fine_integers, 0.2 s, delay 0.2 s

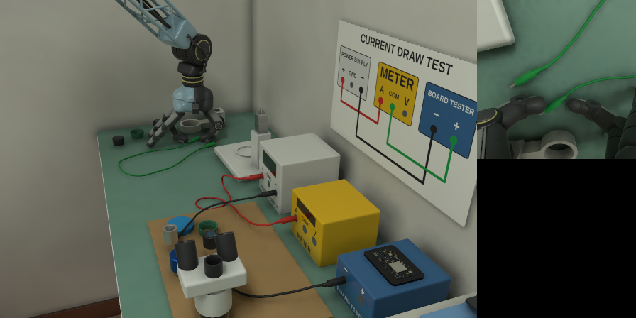R 895 157 763, -2 4 -100, -77 64 4, 32, tips 0 -28 156, 30 125 157, 0 27 160, -30 125 157. Camera 102 -793 1321, 64 62 -45, 69 -72 -1
89520,15738,76271,-13318,28433,622,3224,0,-2845,15629,3034,12453,15711,0,2710,15956,-3034,12471,15689

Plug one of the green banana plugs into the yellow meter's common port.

89467,15790,75988,-13342,28463,702,2234,0,-2454,15824,3034,12527,15686,0,2042,15993,-3034,12490,15670
